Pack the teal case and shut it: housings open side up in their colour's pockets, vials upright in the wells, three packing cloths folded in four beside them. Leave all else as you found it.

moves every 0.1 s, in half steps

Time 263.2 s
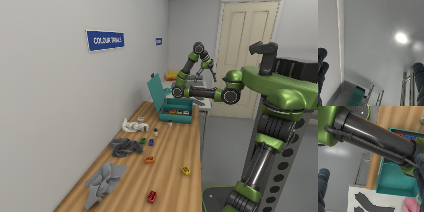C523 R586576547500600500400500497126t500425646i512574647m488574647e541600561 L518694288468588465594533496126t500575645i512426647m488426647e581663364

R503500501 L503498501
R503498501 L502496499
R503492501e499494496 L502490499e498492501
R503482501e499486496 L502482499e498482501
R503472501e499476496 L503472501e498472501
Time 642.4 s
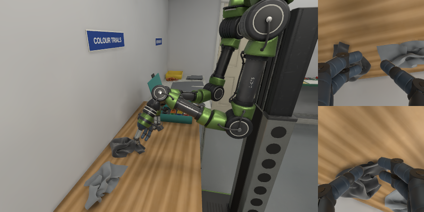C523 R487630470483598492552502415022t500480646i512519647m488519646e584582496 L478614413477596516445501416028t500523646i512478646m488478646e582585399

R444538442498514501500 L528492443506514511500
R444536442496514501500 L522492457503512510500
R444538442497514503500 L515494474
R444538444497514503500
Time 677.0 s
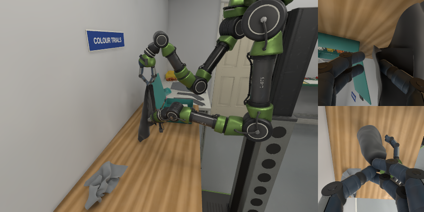C523 R484561474500600500600500494000t500499642i512511644m488501645e557569490 L496620472491561578401500488020t500519646i512482646m488482647e596584392

hold
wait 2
L503504501t500495500i500505500m500506500
L501506504
L501506504t500495500
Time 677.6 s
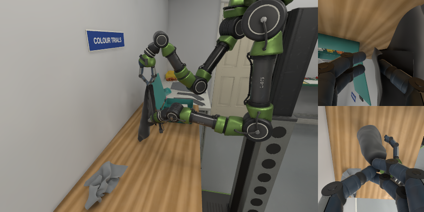C523 R484561474500600500600500494000t500499642i512511644m488501645e557569490 L496621472491561578401500488016t500517646i512484647m488484647e596584392

Lt500495500i500505500m500506500
Lt500495500i500505500m500506500
Lt500495500i500505500m500506500
Lt500495500i500505500m500506500
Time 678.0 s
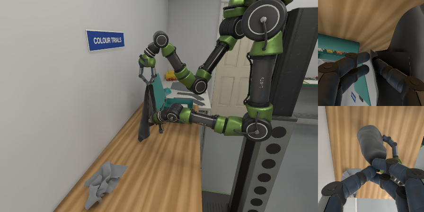C523 R484561474500600500600500494000t500499642i512511644m488501645e557569490 L496622473491561578401500488002t500510646i512490647m488491647e596584393

Lt500495500i500505500m500506500
Lt500495500i500505500m500506500
Lt500494500i500505500m500506499
Lt500493499i500506500
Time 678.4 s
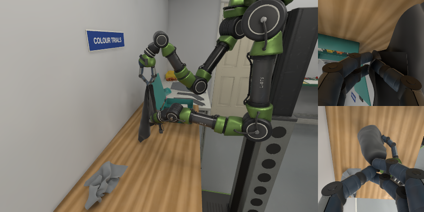C523 R484561474500600500600500494000t500499642i512511644m488501645e557569490 L496622473491561578401500488000t500508647i512494647m488494648e596584393

Lt500493497i500505498m500508497
Lt500484492i500512494m500515493
Lt500477486i500518490m500521489
Lt500475485i500519490m500522488
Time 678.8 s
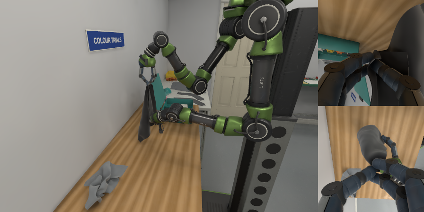C523 R484561474500600500600500494000t500499642i512511644m488501645e557569490 L496622473491561578401500488000t500507647i512495647m488495649e596584393

Lm500522489
Lt500476486
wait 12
R504500505498506501500 L501498496498500501500
R505500509495514504500 L498496488496502499500
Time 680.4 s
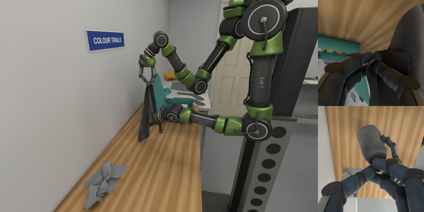C523 R484561474499600499600500492000t500499642i512511644m488501645e557569490 L496622472491562578401500488000t500506646i512496647m488495648e596584393

R507500515492522507500 L496494480491502499500
R508500518488530510500 L494492475487502500500
R509502522487534511500 L493490471485502500500
R512504524487536511500 L492488469485502500500
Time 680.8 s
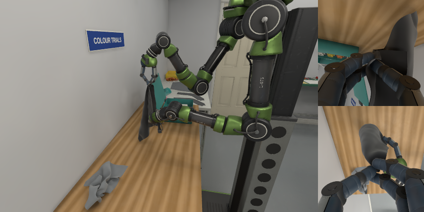C523 R484561476494600494597504477000t500499642i512511644m488501645e559571492 L494621468492566574401500490000t500506646i512496647m488495648e596584393

R510504524487536511500 L491486471485502500500
R510504524487536511500 L491484471485502499500
R509506522487536511500 L489482472485502499500
R510506524486536509500 L490482474485502499500
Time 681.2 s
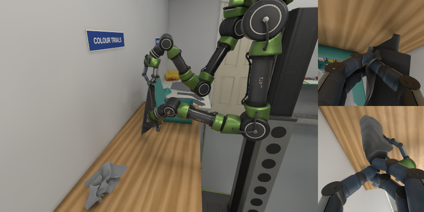C523 R486562481485598487589508454000t500499642i512510644m488501645e563574494 L492618463493573568400499491000t500506646i512497647m488495648e594585394

R512508524486536509500 L490480474485504500500
R510506524487536511500 L490480474484504501500
R512508524487536511500 L490478476483504499500
R510508524487536511500 L490476476481502500500
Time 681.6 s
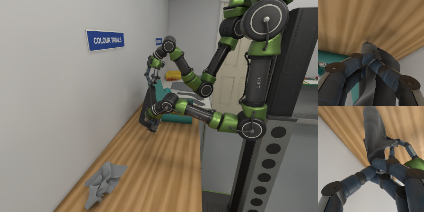C523 R487564485476596483576508436000t500499642i512510644m488501645e568576496 L490615458495579561400499493000t500506646i512497647m488495648e591585396

R512510525487536511500 L490472474481502500500
R510510526487536511500 L490470474481502500500
R512512525487536511500 L488464475481504500500
R510512526487536511500 L488464476481504500500
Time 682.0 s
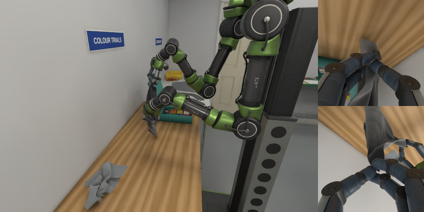C523 R488566489466592482560506420000t500499642i512510644m488501645e573579498 L488610453496586552400498495000t500506646i512497647m488495648e587585397

R511514528487536511500 L489462478480504498500
R511514528487536511500 L490460480480504498500
R510514526487536511500 L488458483480504498500
R510514524487536511500 L489456485481504500500
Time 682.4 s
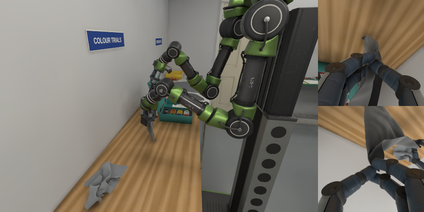C523 R489568494457588482541502409000t500499642i512510644m488501645e579581500 L486604450498591542400499497000t500506646i512497647m488495648e581585400

R512514524487536511500 L488456489479504500500i500517491
R511514522487536511500 L489456493479504500500
R511516522487536511500 L490454495477504499500
R509516522487536511500 L491454497477504499500
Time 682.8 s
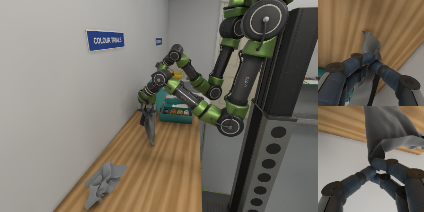C523 R490570497449584485524497403000t500499642i512510644m488501645e584582502 L484597448498595532400498500000t500506646i512497647m488495648e574585403

R509516522484536509500 L489452497477504499500
R509516520484536509500 L489450497477504499500
R510516520487536511500 L489446497477504499500
R510518518487536511500 L489444499475504500500
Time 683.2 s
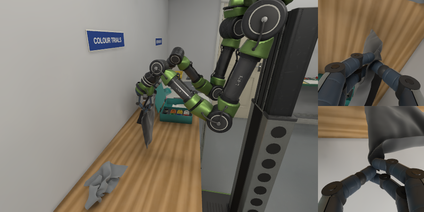C523 R491574501440579491500488401000t500499642i512510644m488501645e588583503 L481588447499599516400499502000t500506646i512497647m488495648e565583407

R510516518487536511500 L489444499475504500500
R508518518487536511500 L490444501477504499500
R507514515488530508500 L492452501480502498500
R506512513492524507500 L496462501485502499500
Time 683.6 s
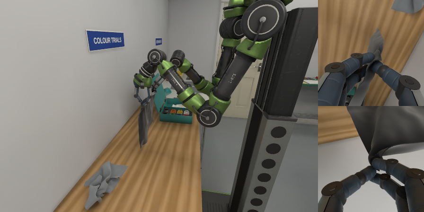C523 R492577504434575497482480404000t500499642i512510644m488501645e592584503 L479579447500600503400500504000t500506646i512497646m488495648e556580413

R504506507495514504500 L498476501
hold
hold
hold
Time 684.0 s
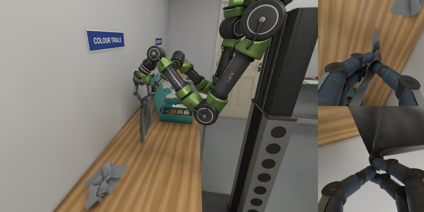C523 R492577505433574499477479405000t500499642i512510644m488501645e593584504 L479577447500600500400500505000t500506646i512497646m488495648e553579415

hold
hold
hold
R501498497 L501500497
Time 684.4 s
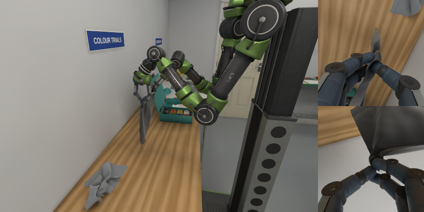C523 R492577505433574499478479405000t500499642i512510644m488501645e593584504 L479577447500600501400500505000t500506646i512497646m488495648e553579415

hold
hold
hold
hold
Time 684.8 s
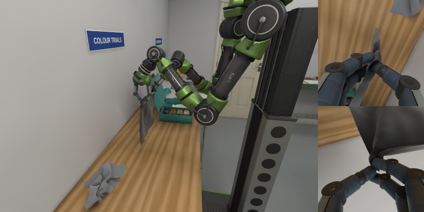C523 R492577505433575499478479405000t500499642i512510644m488501645e593584503 L479577447500600501400500505000t500506646i512497646m488495648e553579415

hold
hold
hold
hold
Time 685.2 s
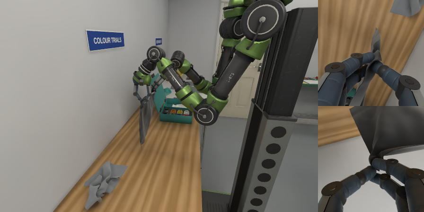C523 R492577505433575499478479405000t500499642i512510644m488501645e593584503 L479577447500600501400500505000t500506646i512497646m488495648e553579415

hold
hold
hold
hold
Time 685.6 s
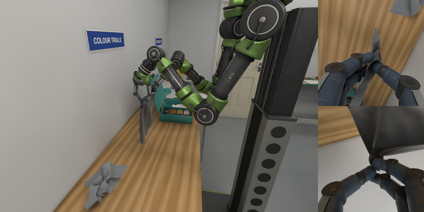C523 R492577505433575499478479405000t500499642i512510644m488501645e593584503 L479577447500600501400500505000t500506646i512497646m488495648e553579415

hold
hold
hold
hold
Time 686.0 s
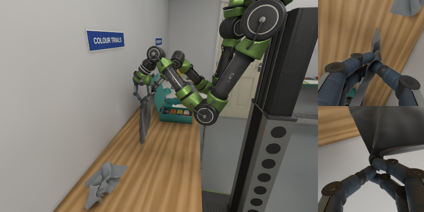C523 R492577505433575499478479405000t500499642i512510644m488501645e593584503 L479577447500600501400500505000t500506646i512497646m488495648e553579415

hold
hold
hold
hold
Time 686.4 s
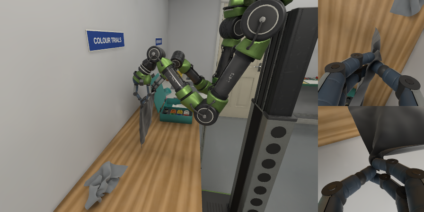C523 R492577505433575499478479405000t500499642i512510644m488501645e593584503 L479577447500600501400500505000t500506646i512497646m488495648e553579415

hold
hold
hold
hold
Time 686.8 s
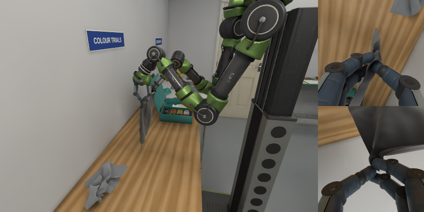C523 R492577505433575499478479405000t500499642i512510644m488501645e593584503 L479577447500600501400500505000t500506646i512497646m488495648e553579415

hold
hold
R500500500 L499500498
R497502503499500498500 L495502497
R492506507501500496500 L489504497
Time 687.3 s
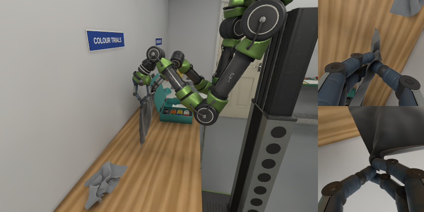C523 R492577505433575499478479405000t500499642i512510644m488501645e592584503 L478577447500600501400500505000t500506646i512497646m488495648e553579415

R486506509502500493500 L484506497
R484508509502500493500 L482508497
R484506509502500493500 L484510497
R488506508502500493500 L486508496
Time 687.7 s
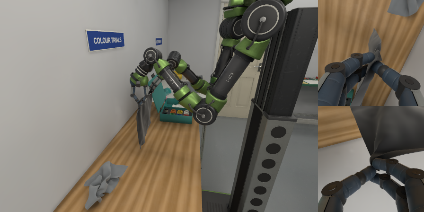C523 R489579507437577500477480405000t500499642i512511644m488501645e589583503 L475579446500600501400500505000t500506646i512497646m488495648e552578415

R492504507 L491504497
L495502497
hold
hold
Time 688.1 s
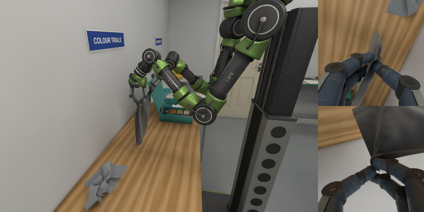C523 R488580507438579500476481405000t500499642i512511644m488501645e587583503 L473580446500600501400500505000t500506646i512497646m488495649e551578415

Ri500490496
hold
hold
hold
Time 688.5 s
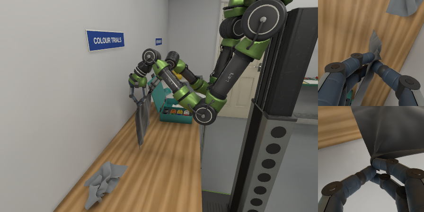C523 R488580507438579500476481405000t500499642i512511644m488501645e587583503 L474580446500600501400500505000t500506646i512497646m488495649e551578415

hold
hold
hold
hold
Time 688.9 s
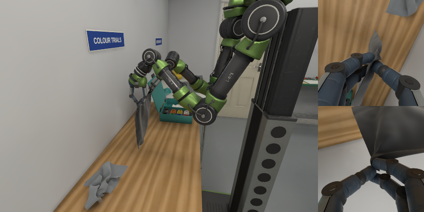C523 R488580507438579500476481405000t500499642i512511644m488501645e587583503 L474580446500600501400500505000t500506646i512497646m488495649e551578415

hold
hold
hold
hold
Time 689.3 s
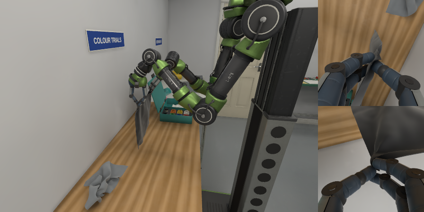C523 R488580507438579500476481405000t500499642i512511644m488501645e587583503 L474580446500600501400500505000t500506646i512497646m488495649e551578415

hold
hold
hold
hold
hold
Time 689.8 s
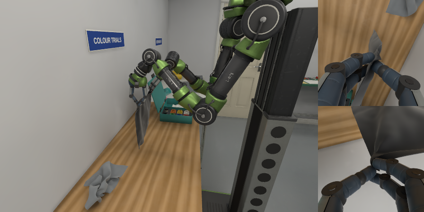C523 R488580507438579500476481405000t500499642i512511644m488501645e587583503 L474580446500600501400500505000t500506646i512497646m488495649e551578415

hold
hold
hold
hold
hold
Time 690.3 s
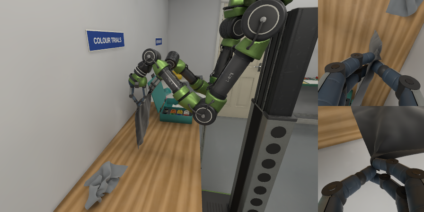C523 R488580507438579500476481405000t500499642i512511644m488501645e587583503 L474580446500600501400500505000t500506646i512497646m488495649e551578415

R515500500502498499500 L515498495
R530500495506496500500 L529498491499498503500
R551500490511494501500 L550498486499498504500
R567500487513492502500 L566498483500498506500
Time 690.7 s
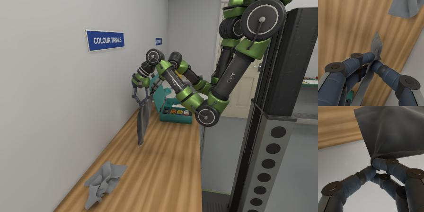C523 R493580506438579501479485403000t500499642i512511644m488501645e591584503 L478580445499600500400499504000t500506646i512497646m488495649e554579414

R575500486514490504500 L576500482502498506500
R577500486516488503500 L578502481502496506500
R577502486516488503500 L576502480502496506500
R575504486515490501500 L576504480502496506500
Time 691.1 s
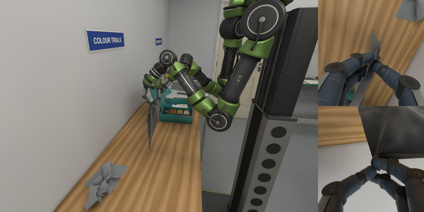C523 R505580504436577504485493401000t500500642i512512645m488502645e604585506 L491580442495600501400495502000t500506646i512497646m488495649e565583409

R579510485511492503500 L580508481502498506500
R583516484506496505500m500486493 L582514480502498506500
R574524487 L572524483502500506500
R554532491 L553532487502500506500
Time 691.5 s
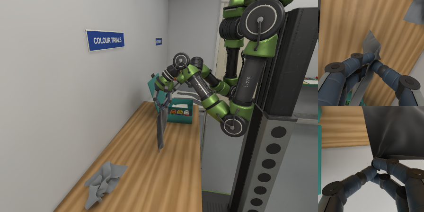C523 R518583501434575505488496401000t500500642i512512645m488501645e618584512 L504583439491600502400491501000t500506646i512497647m488495649e579585402

R520546498499500498500 L519546494
R487556504499500492500 L485554500
R457550510500500487500 L456550508499500498500
R439540513499500484500 L438540511
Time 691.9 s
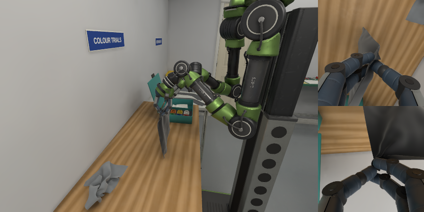C523 R516591502438578505488496401000t500500642i512512645m488501645e621584513 L502591439490600502400490502000t500506646i512497646m488495649e585585398

R430530516499500484500 L431532514499500498500
R430528516499500484500 L431530514499500498500
R434532517501500483500 L435532514
R440538515501500483500 L439538513
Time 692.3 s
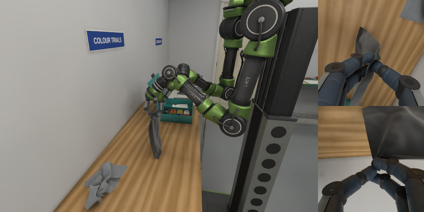C523 R504597504446584504488497401000t500500642i512512645m488501645e609585507 L490597442492600501400492502000t500506646i512497646m488495649e578585402

R444544514498500482500 L443544512
R445550513498500482500 L447550511
R447552513499500484500 L449554510
R447554513499500484500 L449556510
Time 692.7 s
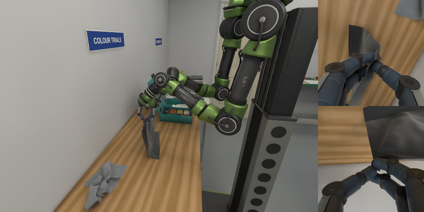C523 R494605506455589503487497401000t500500642i512512645m488501645e598585505 L480606444492600501400492502000t500506646i512497646m488495649e573585404

R448554514500500485500 L447554511
R448554514500500485500 L449554510
R450554514500500487500 L449554510
R449554512501500489500 L451554509
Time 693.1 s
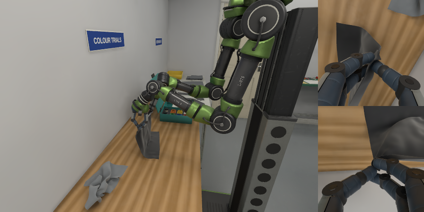C523 R485615508463593503487498401000t500500642i512512645m488501645e588583503 L471615446492600501400492502000t500506646i512497646m488495649e569584407

R452554513501500489500 L451554509501500504500
R452554513499500490500 L451554509
R452554513499500490500 L451556509
R453554511499500490500 L452554509
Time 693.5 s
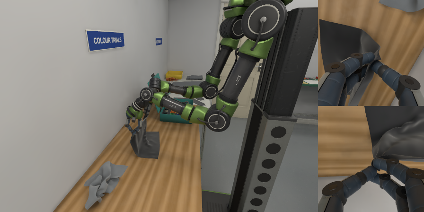C523 R477625510469595502487498401000t500500642i512512645m488501645e579581503 L463625448491600502400491502000t500506646i512497646m488495649e563583409

R461548510499500492500 L460548506
R471538509500500494500 L470536505
R483522507 L484520503
hold
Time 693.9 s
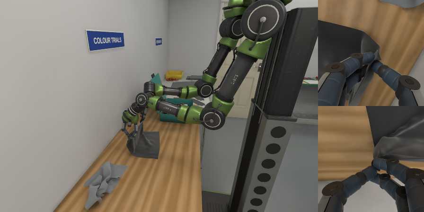C523 R472631511472596502487498401000t500500642i512512645m488501645e571578503 L458631449491600502400491502000t500506646i512497646m488495649e559581410

L499502498501498502500
hold
hold
hold
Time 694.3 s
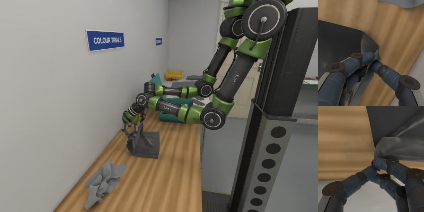C523 R472631511472596502487498401000t500500642i512512645m488501645e571578503 L458631449490600502400490501000t500506646i512497646m488495649e559581410

R490498495502498499500 L499496492501498502500
R477494488503494501500 L501492483501496502500
R460492479503488501500 L499492471501492504500
R448492475503484503500 L495492466501488504500
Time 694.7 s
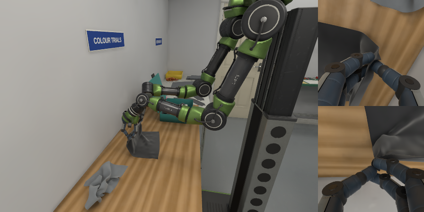C523 R467630509472596502491499400000t500500642i512512645m488501645e568577502 L458630446489599502401489498000t500506646i512497646m488495649e560582410

R442494475504482505500 L490494468502486506500
R441496481502484506500 L486496475502486506500
R444502489501488508500 L482504485502490508500
R446512496501494510500 L477512493501494508500
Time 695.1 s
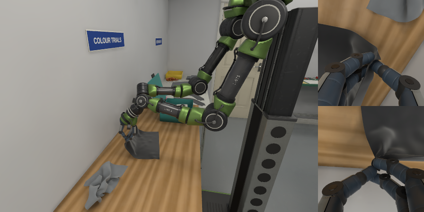C523 R457630506469595500500500400000t500500642i512512645m488501645e561573500 L455630442485599502401485491000t500506646i512497647m488495649e560582409

R450526501500498515500 L470524497501498508500
R451536503500500515500 L462536499501500510500
R455550504500500515500 L452550501501500510500
R455558504500500515500 L448558502501500510500
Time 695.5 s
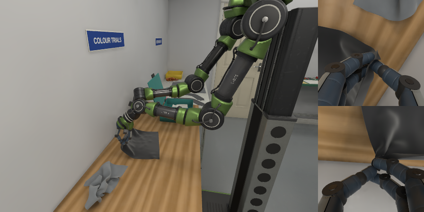C523 R449636506462593500500500400000t500500642i512512645m488501645e555569499 L449636442481598502402481491000t500506646i512497647m488495649e557581410

R464556505500500513500 L451554503501500510500
R475546506 L461546504
R487528504500500506500 L478528503
R497512503 L492512501
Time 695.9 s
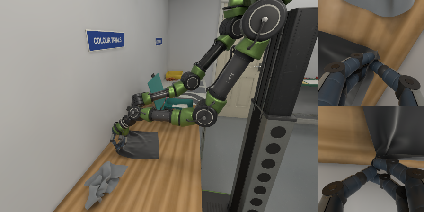C523 R443645506457590500500500400000t500500642i512512645m488501645e549565499 L441645443477597503403477491000t500506646i512497647m488495649e551578412

hold
L504498499501500502500
hold
hold
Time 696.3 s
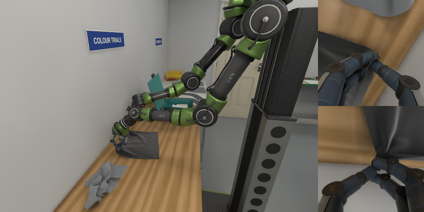C523 R443645506456590500500500400000t500500642i512512645m488501645e549565499 L441645443476597503403476491000t500506646i512497647m488495649e551578412

R505492496501500497500 L509492495500502500500
R510482493 L518482490499504498500
R519470486500500494500 L532470483499506496500
R526460483500500494500 L543460482499508496500
